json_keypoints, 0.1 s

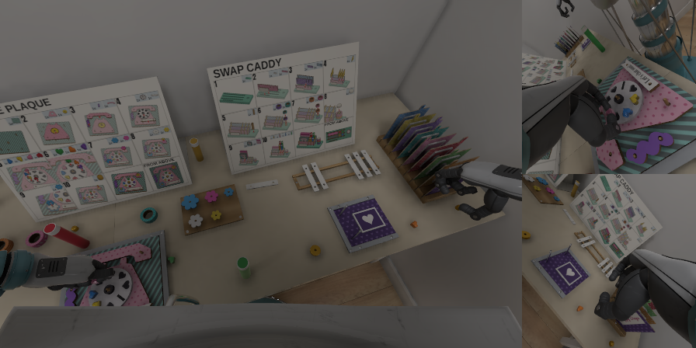R 339 -391 953, 0 1 -100, 87 50 0, 16, tips 17 25 107, 17 68 108, 6 44 74. L 210 367 815, 0 -1 -100, -28 96 -1, 3, tips 18 -33 106, 18 -58 108, 7 -45 63. Base. Head 0 57. Camera 125 0 1389, 54 0 -84, 0 -100 0
{"right": {"points": [339.1, -392.2, 1072.8, 323.7, -400.1, 952.7, 354.5, -382.3, 952.9], "thumb": [17.1, 25.4, 106.9], "index": [17.2, 68.2, 107.6], "middle": [6.4, 43.8, 73.7]}, "left": {"points": [209.3, 368.0, 934.7, 206.6, 378.5, 814.7, 213.0, 356.3, 814.8], "thumb": [18.1, -33.4, 106.1], "index": [18.2, -58.2, 108.1], "middle": [6.7, -44.6, 63.2]}, "base": [0.0, 0.0, 0.000], "head": [0.000, 0.999]}

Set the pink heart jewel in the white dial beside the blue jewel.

{"right": {"points": [339.2, -392.2, 1072.8, 323.7, -400.2, 952.8, 354.6, -382.4, 952.9], "thumb": [17.1, 25.5, 106.9], "index": [17.0, 68.7, 107.3], "middle": [6.4, 43.8, 73.8]}, "left": {"points": [208.4, 368.8, 932.7, 206.1, 378.0, 812.7, 211.6, 358.8, 812.8], "thumb": [18.0, -38.0, 103.7], "index": [19.3, -51.5, 104.6]}, "base": [-0.1, 0.1, 0.000]}
